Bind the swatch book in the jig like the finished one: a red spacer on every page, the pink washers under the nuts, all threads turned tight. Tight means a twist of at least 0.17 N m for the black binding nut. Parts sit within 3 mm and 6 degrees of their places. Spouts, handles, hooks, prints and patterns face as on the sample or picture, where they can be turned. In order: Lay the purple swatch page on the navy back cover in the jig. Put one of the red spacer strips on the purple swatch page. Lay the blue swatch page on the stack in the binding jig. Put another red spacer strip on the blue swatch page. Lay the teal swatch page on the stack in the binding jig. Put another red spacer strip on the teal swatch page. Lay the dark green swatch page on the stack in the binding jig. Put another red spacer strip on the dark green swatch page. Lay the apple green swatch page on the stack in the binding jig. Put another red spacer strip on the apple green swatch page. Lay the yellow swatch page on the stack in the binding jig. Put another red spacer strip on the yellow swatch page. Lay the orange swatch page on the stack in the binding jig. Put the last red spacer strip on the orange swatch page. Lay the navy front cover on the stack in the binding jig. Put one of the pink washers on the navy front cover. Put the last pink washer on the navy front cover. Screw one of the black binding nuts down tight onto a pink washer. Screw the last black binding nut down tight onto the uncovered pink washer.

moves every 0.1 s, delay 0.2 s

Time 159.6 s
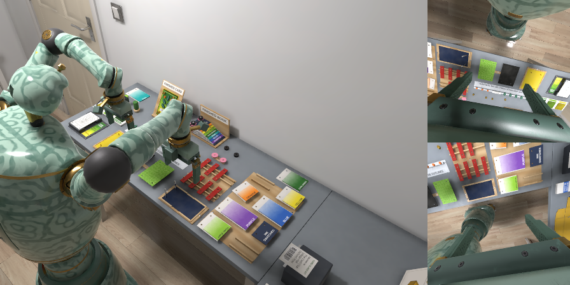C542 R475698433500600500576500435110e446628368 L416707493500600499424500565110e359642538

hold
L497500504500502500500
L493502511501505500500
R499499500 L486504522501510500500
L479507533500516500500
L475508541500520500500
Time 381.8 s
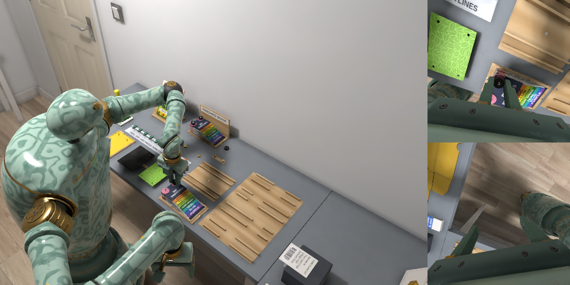C542 R472738371501600500400501502088e420690320 L461763478500600500574500432022e456706550

L501500500500552500500
L501500500500552500500e499517498
L501500499500551499500
L501500499500552499500
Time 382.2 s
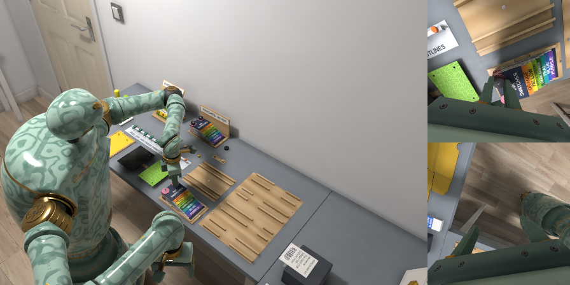C542 R472738371501600500400501502088e420690320 L461763478499600500506500400022e456712550

L501500499501552499500
L501500499501551500500e499517496
L501500499500551500500
L501500499500551499500
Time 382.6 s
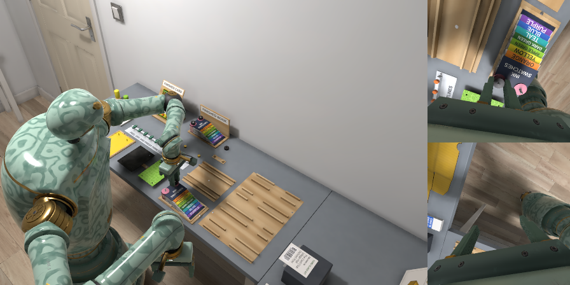C542 R472738371501600500400501502088e420690320 L461763478499600500434500425022e455719549

L501500499500552499500
L501500499500552500500
L501499498500548500510e498517494
L500499498500530499500
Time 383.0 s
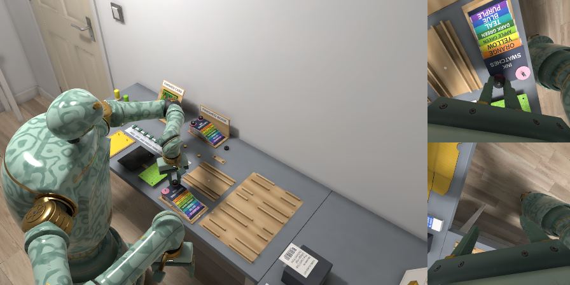C542 R472738371501600500400501502088e420690320 L461763478500600500400500492022e454725548

L499500499500511500500
hold
L500500501500496500500
L500500500500478500500
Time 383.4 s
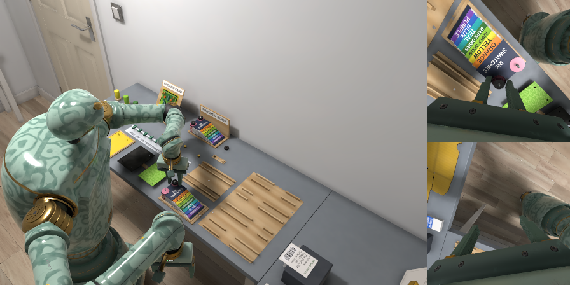C542 R472738370501600500400501502088e420690320 L461763478500600500402500519032e454728547

L499499500500459500500
L499499500500450499500
L499499500499449499500e502486504
L499500500499449500500
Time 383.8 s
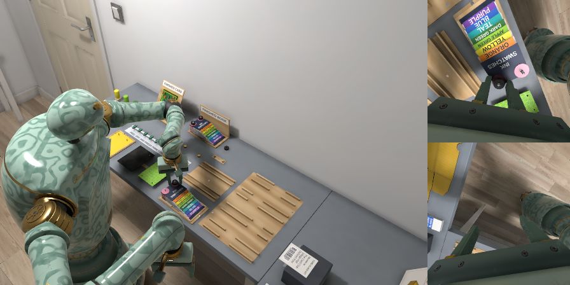C542 R472738370501600500400501502088e420690320 L461763478500600500405500469032e455723548

L500500500499448500500
L500499500500448500500
L500499500500449500500
L499499500499449500500e500488502
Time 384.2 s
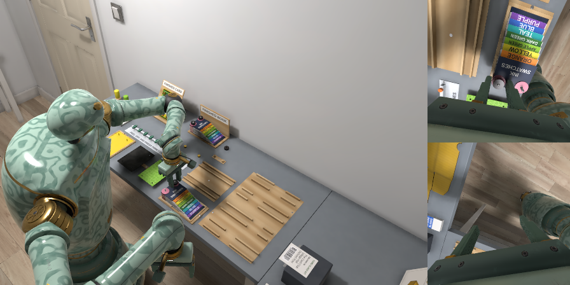C542 R472738371501600500400501502088e420690320 L461763478500600500462500407032e456716550

L499499501499448500500
L499499500500448500500
L499500500500449500500
L500500500500449500500
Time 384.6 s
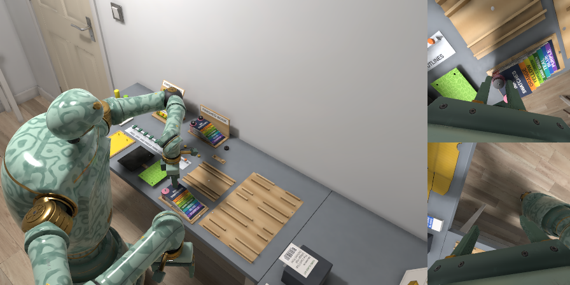C542 R472738371501600500400501502088e420690320 L461763478500600500538500407032e456710550

L500499500500448500500
L499499500499448500500
L499499500499449500500
L499500501500449500500
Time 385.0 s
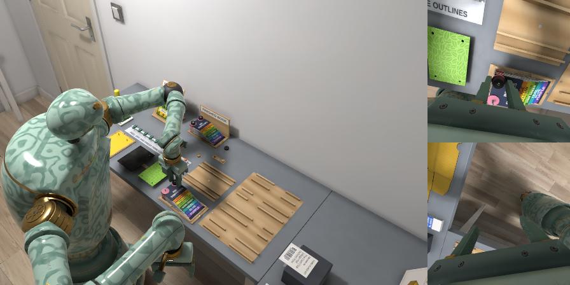C542 R472738370501600500400501502088e420690320 L461763478500600500587500451032e456703550

L500500500500448500500e501489498
L500499500500449500500
L500499500500448500500
L499499500500448500500
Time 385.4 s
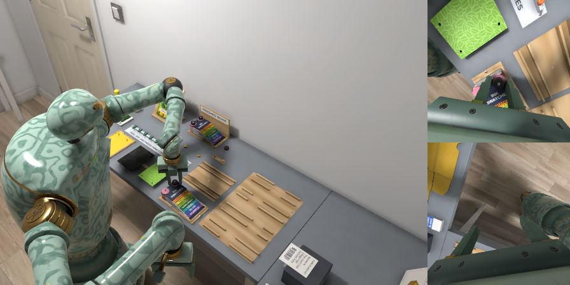C542 R472738370501600500400501502088e420691320 L461763478500600500597500526032e456698550

L499499500499448500500
L499499500499449500500
L499500500500452500500
L500500500500470500500
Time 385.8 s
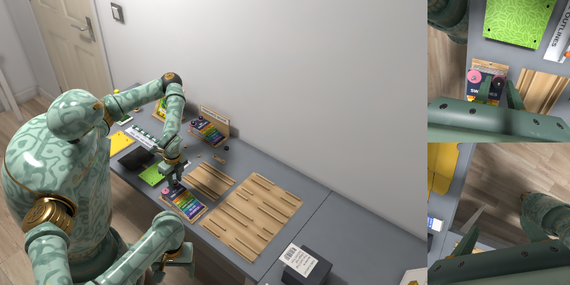C542 R472738370501600500400501502088e420690320 L461763478500600500551500586032e456691549

L500499500500489500500
hold
hold
L499500500500501500481
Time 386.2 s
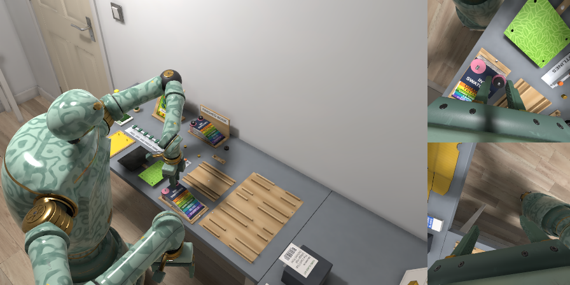C542 R472738371501600500400501502088e420690320 L461763478500600500526500597032e456689548

hold
hold
hold
L499500500500503500500
L499500500500521500500
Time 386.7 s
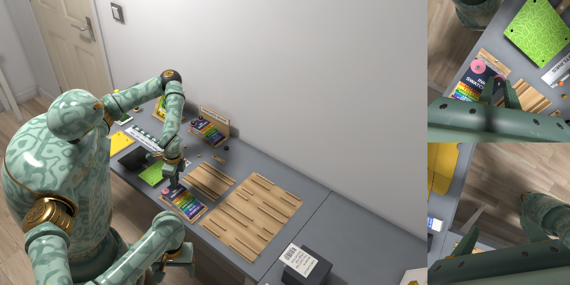C542 R472738370501600500400501502088e420690320 L461763478500600500527500596022e456689548

L499500500500541500500
L499500500500550500500e501519503
L500500500500551500500
L500500500500552500500
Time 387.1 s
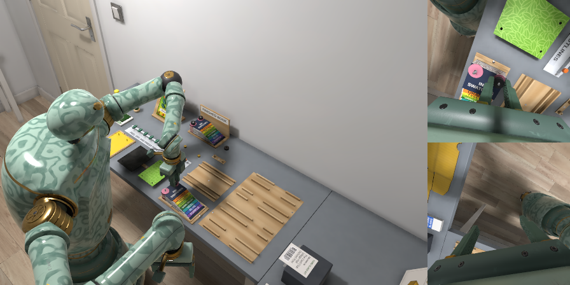C542 R472738370501600500400501502088e420691320 L461763478500600500570500572022e456694549

L500500500501552500500
L500500500501551500500
L500500500500551500500
L500500500500552500500
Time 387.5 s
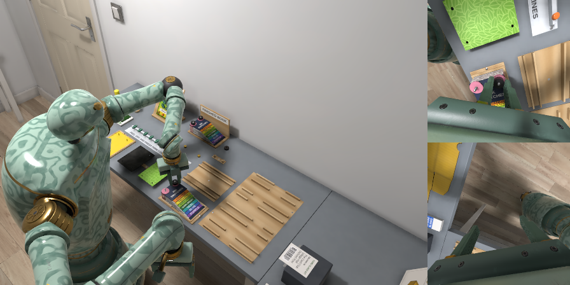C542 R472738371501600500400501502088e420691320 L461763478500600500599500512022e456700550

L500500500501552500500
L500500500501552500500
L500500500500551500500
L500500500500551500500
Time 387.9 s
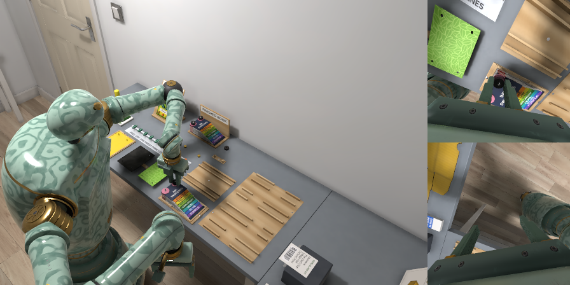C542 R472738371501600500400501502088e420691320 L461763478500600500573500432022e456705550

L500500500501551500500e499517499
L500500500501552500500
L500500499500552500500
L500500499500552500500
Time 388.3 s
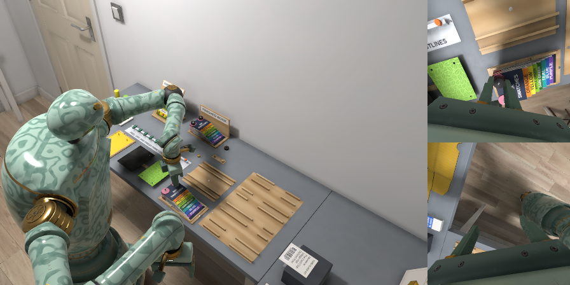C542 R472738371501600500400501502088e420690320 L461763478500600500506500400022e456712550

L501500499501552500500
L501500499501551499500
L500500499500552499500e498518497
L500500499500552499500
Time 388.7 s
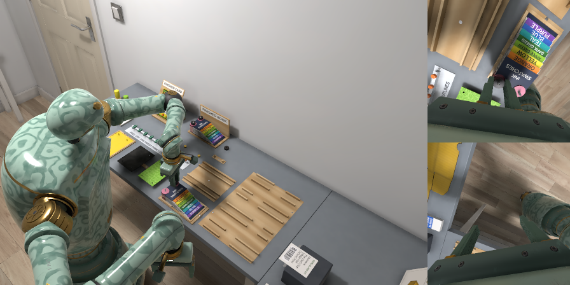C542 R472738371501600500400501502088e420690320 L461763478499600500435500424022e455718550

L501500499500552500500
L501500499500551500500e497518495
L500500499500548499510
L500500499500530499509
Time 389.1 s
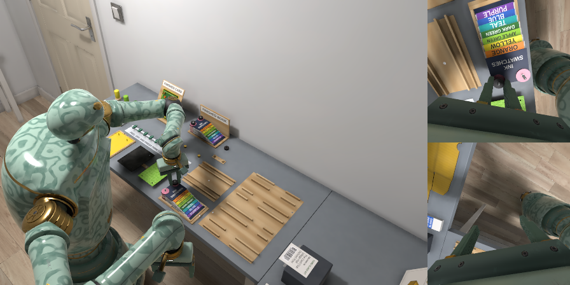C542 R472738371501600500400501502088e420690320 L461763478499600500400499492022e454725548

L499500499500511500500
hold
L500500501500496500500
L500500501500478500500
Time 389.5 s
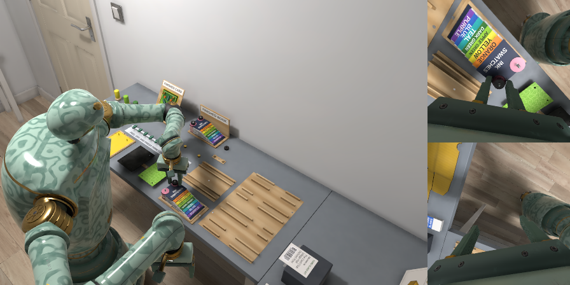C542 R472738370501600500400501502088e420690320 L461763478500600500402500519031e454728547

L499499500500459500500
L499499500500450500500e503485503
L500499500500449500500
L500500500499449500500
